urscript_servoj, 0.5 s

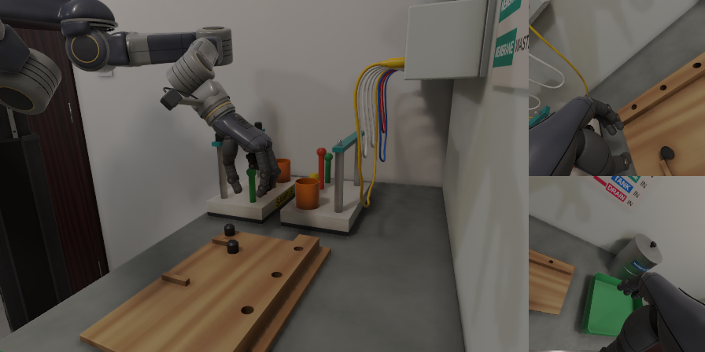R joints -47 78 44 93 -56 -103 -24, 543 -105 339, 0 0 -100, 100 0 0, 96, tips 15 -12 123, 21 106 124, 4 106 125, -13 107 122, -28 104 102. L joints 48 90 -105 91 51 -64 78, 578 267 125, 0 2 -100, -93 -36 -1, 33, tips 15 -23 124, 23 -71 125, 6 -71 125, -10 -40 66, -21 -39 59. Torso joints 626. Base. Camera 1027 -134 312, -69 68 -27, 71 71 -4
servoj([-0.8280, 1.3661, 0.7753, 1.6216, -0.9722, -1.7895, -0.4260]) # right
rq_move(0) # right
set_thumb([0.015, -0.012, 0.123]) # right
set_index([0.021, 0.106, 0.124]) # right
set_middle([0.004, 0.106, 0.125]) # right
set_ring([-0.013, 0.107, 0.122]) # right
set_little([-0.028, 0.104, 0.102]) # right
servoj([0.8430, 1.5636, -1.8273, 1.5905, 0.8894, -1.1092, 1.3577]) # left
rq_move(167) # left
set_thumb([0.015, -0.023, 0.124]) # left
set_index([0.023, -0.071, 0.125]) # left
set_middle([0.006, -0.071, 0.125]) # left
set_ring([-0.010, -0.040, 0.066]) # left
set_little([-0.021, -0.039, 0.059]) # left
set_torso([0.626])
set_base([0.000, 0.000, 0.0000])

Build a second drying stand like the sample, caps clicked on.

servoj([-0.8282, 1.3704, 0.7719, 1.6197, -0.9754, -1.7927, -0.4253]) # right
servoj([0.7410, 1.4294, -1.9096, 1.5643, 0.7270, -1.1134, 1.5204]) # left
set_middle([0.006, -0.070, 0.125]) # left
set_ring([-0.010, -0.041, 0.065]) # left
set_torso([0.624])
set_base([0.000, 0.000, -0.0002])
